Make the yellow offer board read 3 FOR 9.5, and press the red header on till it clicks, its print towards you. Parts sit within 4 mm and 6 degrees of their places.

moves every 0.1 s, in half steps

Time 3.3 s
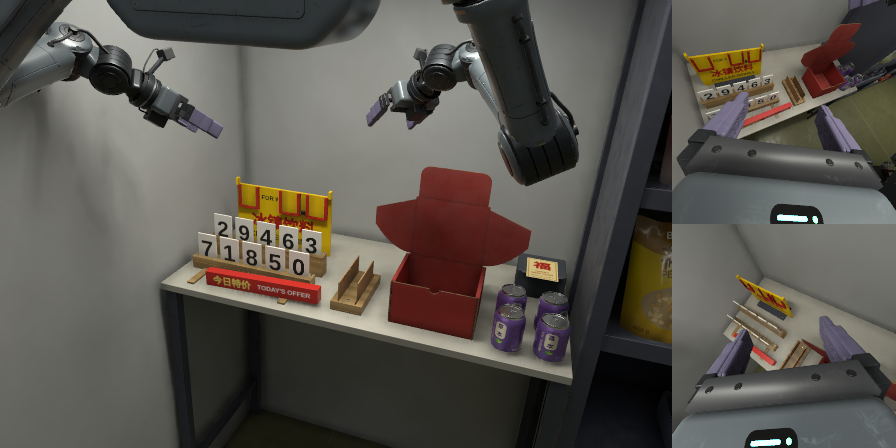C523 R535569553463565567592513538094e576550438 L438570526568558545561491421094e377539423

hold
R508504490500500496500 L504500498
R523512473500498492500 L512502496
R542522451500496486500 L520504493
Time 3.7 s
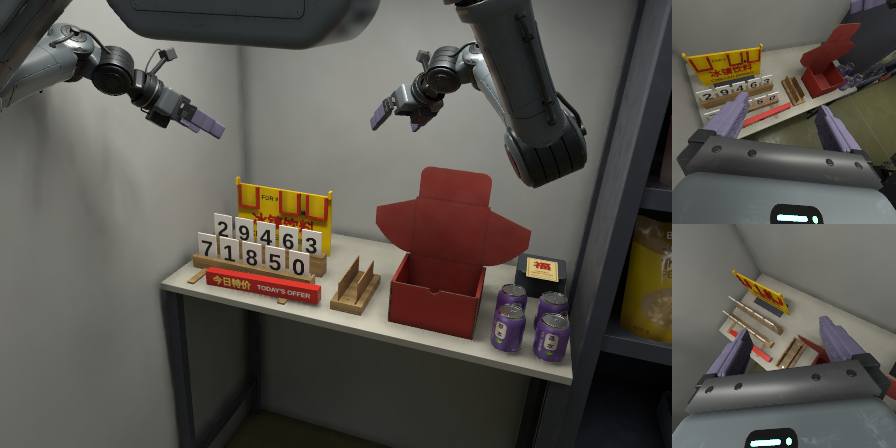C523 R538570549465566567592509539094e578550435 L440570525568558545561491421094e378540423

R556530432499494482500 L526506489498500502500
R565532418497492480500e537482419 L530506487498502502500
R569530414497492480500 L539506485498502502500
R571530410495492484500 L545508483
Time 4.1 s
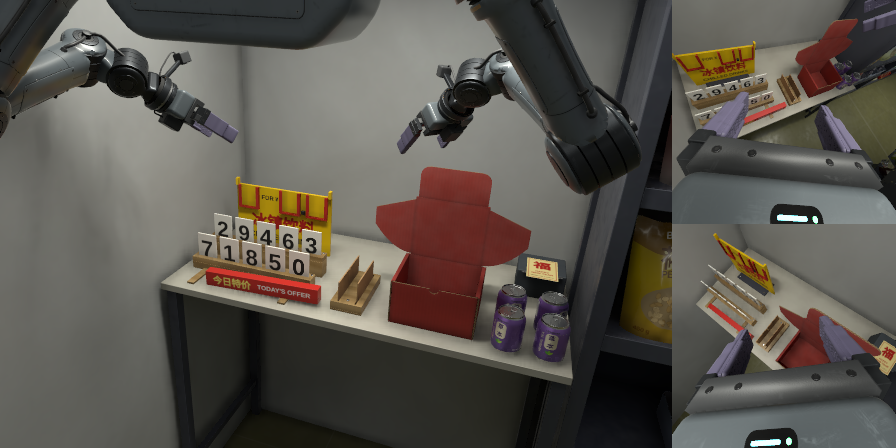C523 R553577531472572564590496544094e587546418 L447571522567560544560490421094e381541422

R573526410494494488500 L549510482498502500500
R571522410494498492500e531454409 L551510482496502502500
R569520410494502496500e521452411 L549510482
R571516410494504500500e515446408 L551510480498502502500
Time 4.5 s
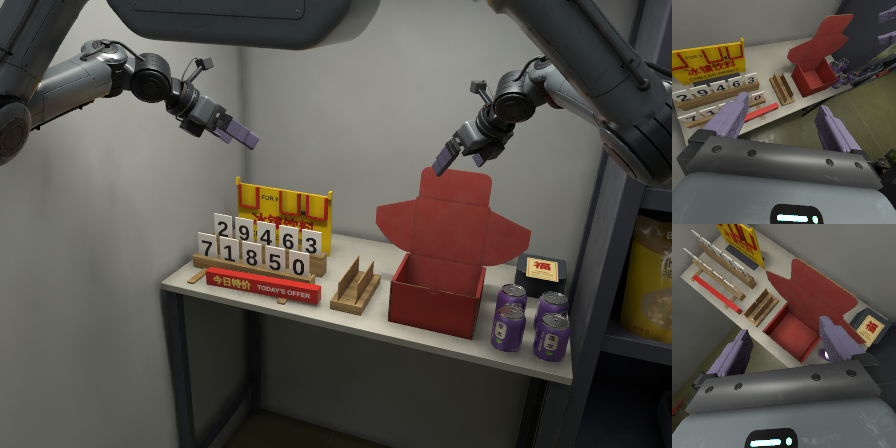C523 R569582512476576560589493545094e594535398 L458574518567561542559489420094e388544420

R573512408496508504500e505442408 L553510478
R571508410498512506500e489448406 L551508482498502502500
R571504410500516506500e473458409 L549510480496502502500
R573500412504520508500e457468413 L545508483
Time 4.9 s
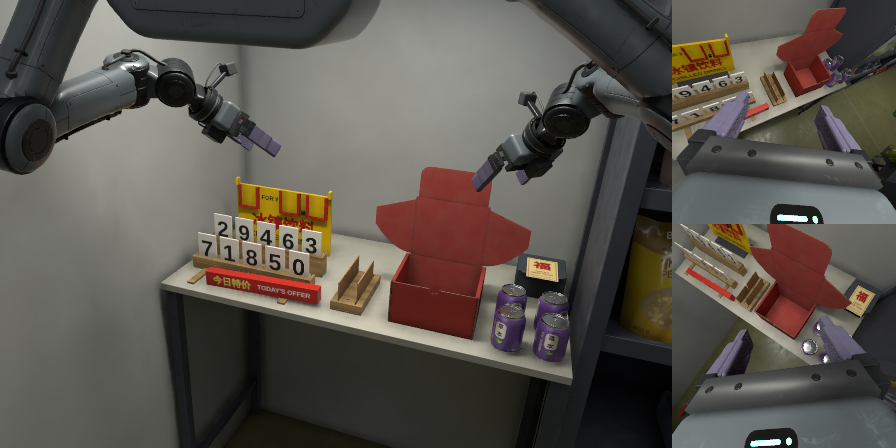C523 R585583492478575562593498536094e592524378 L469575514567563539558488419094e397546418

R573498412506520508500e445478418 L541508485498500502500
R571494414508520506500 L534508487498502502500
R569490420510520504500 L528506489
R556490434508516502500 L522504491498500500500
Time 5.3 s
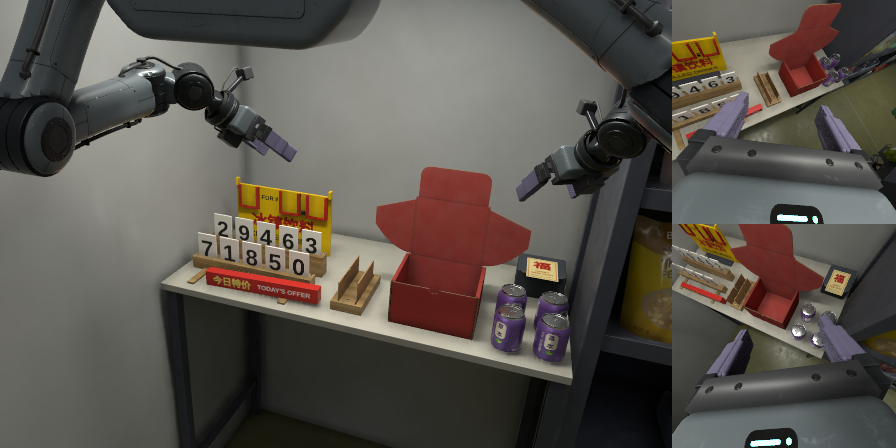C523 R601581474484570570598500521094e580520361 L477577512567564538558488419094e405546415

R540492453506512500500 L516502493
R523496477504508500500 L510500498e518500495
R508500490 Le512500496
hold
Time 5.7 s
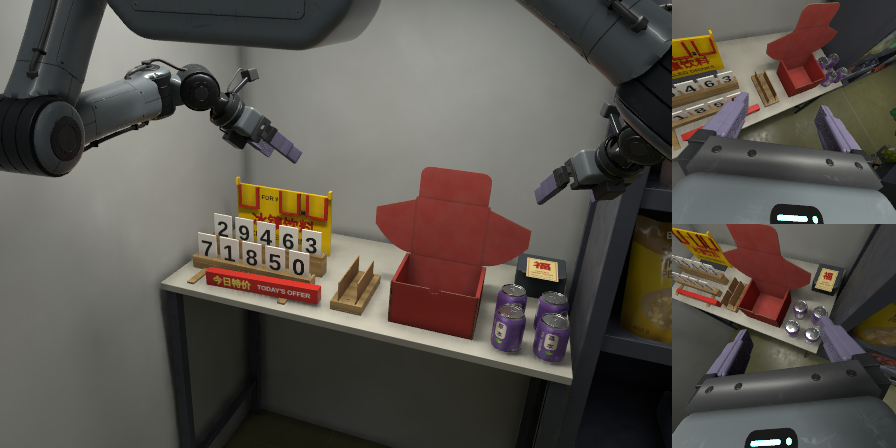C523 R605580469488568572599500517094e575519357 L479577511567564538558487419094e408546413

hold
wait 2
B500500501
B500501505
B501502514
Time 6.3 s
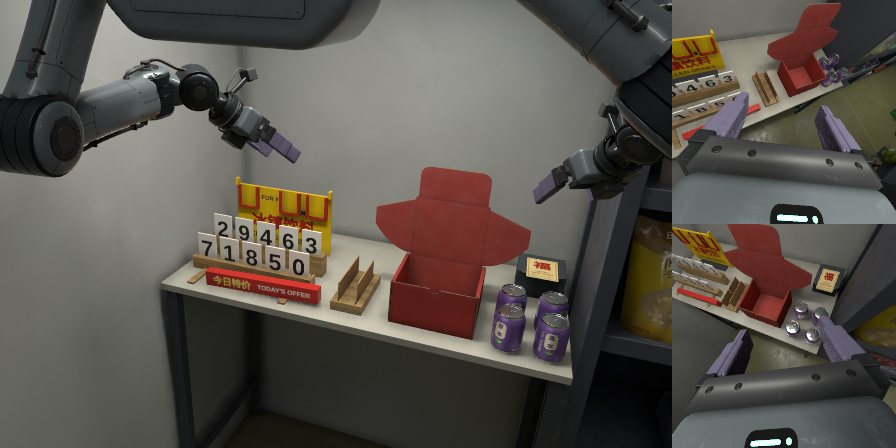C523 R604580471487568572598500518094e575519358 L477577511567564538559487420094e408546413

B502503524
B502504533
B502506540
B503507548
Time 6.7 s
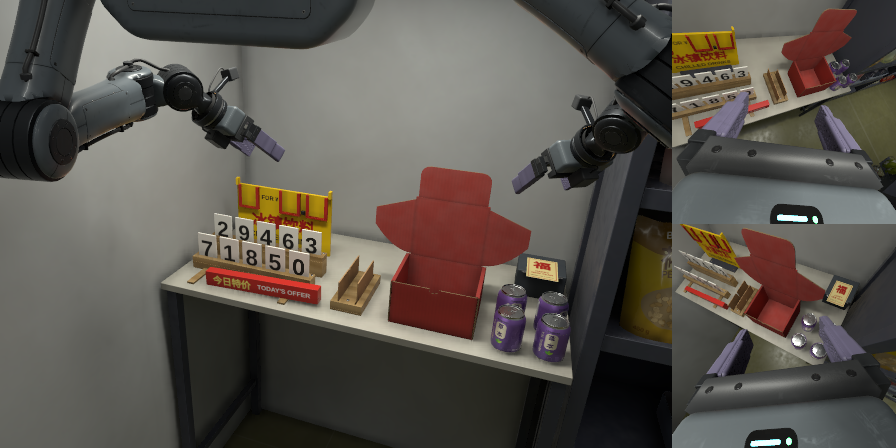C523 R598580486479568570596500529094e580519369 L467577512562564545567487427094e409546408

B504508556
B504509563
B504509568
B504510572
